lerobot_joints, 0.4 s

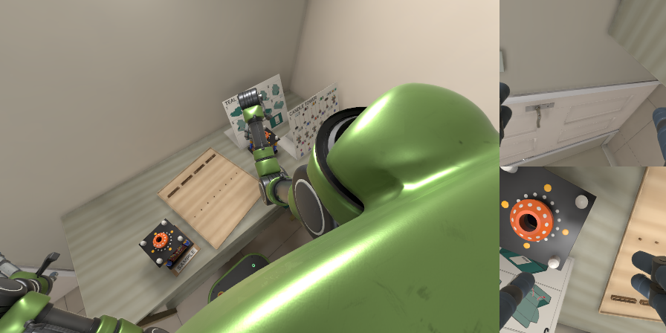R joints 23 23 96 -20 -86 -147, 578 -470 225, 1 4 -100, -50 87 3, 90, tips 0 -54 145, 12 53 147, -12 53 147. L joints 25 0 130 0 -109 0, 524 426 301, 80 37 -47, -43 -20 -88, 126, tips 0 75 145, 12 -74 147, -12 -74 147. Torso joints 689. Base. Head -40 57. Camera 87 -45 901, 42 -34 -84, -64 -77 0
{"right_j1.pos": 23.3, "right_j2.pos": 22.7, "right_j3.pos": 96.1, "right_j4.pos": -20.5, "right_j5.pos": -85.9, "right_j6.pos": -147.3, "right_grip.pos": 71, "right_thumb_x.pos": 0.0, "right_thumb_y.pos": -53.8, "right_thumb_z.pos": 145.3, "right_index_x.pos": 11.5, "right_index_y.pos": 52.8, "right_index_z.pos": 146.9, "right_middle_x.pos": -11.5, "right_middle_y.pos": 52.7, "right_middle_z.pos": 147.0, "left_j1.pos": 25.2, "left_j2.pos": 0.1, "left_j3.pos": 130.3, "left_j4.pos": 0.3, "left_j5.pos": -108.6, "left_j6.pos": -0.5, "left_grip.pos": 100, "left_thumb_x.pos": 0.0, "left_thumb_y.pos": 75.2, "left_thumb_z.pos": 145.4, "left_index_x.pos": 11.5, "left_index_y.pos": -74.1, "left_index_z.pos": 146.5, "left_middle_x.pos": -11.5, "left_middle_y.pos": -74.1, "left_middle_z.pos": 146.5, "t1.pos": 689.0, "forward.pos": 0.0, "left.pos": 0.0, "turn_left.pos": 0.0, "pan.pos": -39.5, "tilt.pos": 57.3}

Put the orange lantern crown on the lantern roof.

{"right_j1.pos": 14.8, "right_j2.pos": 21.9, "right_j3.pos": 101.0, "right_j4.pos": -24.7, "right_j5.pos": -92.7, "right_j6.pos": -142.1, "right_grip.pos": 72, "right_thumb_x.pos": 0.0, "right_thumb_y.pos": -54.2, "right_thumb_z.pos": 145.2, "right_index_x.pos": 11.5, "right_index_y.pos": 53.3, "right_index_z.pos": 146.9, "right_middle_x.pos": -11.5, "right_middle_y.pos": 53.2, "right_middle_z.pos": 147.0, "left_j1.pos": 25.2, "left_j2.pos": 0.1, "left_j3.pos": 130.4, "left_j4.pos": 0.3, "left_j5.pos": -108.6, "left_j6.pos": -0.5, "left_grip.pos": 100, "left_thumb_x.pos": 0.0, "left_thumb_y.pos": 75.2, "left_thumb_z.pos": 145.4, "left_index_x.pos": 11.5, "left_index_y.pos": -74.1, "left_index_z.pos": 146.5, "left_middle_x.pos": -11.5, "left_middle_y.pos": -74.1, "left_middle_z.pos": 146.5, "t1.pos": 689.0, "forward.pos": -0.1, "left.pos": 0.0, "turn_left.pos": 0.0, "pan.pos": -39.4, "tilt.pos": 57.1}
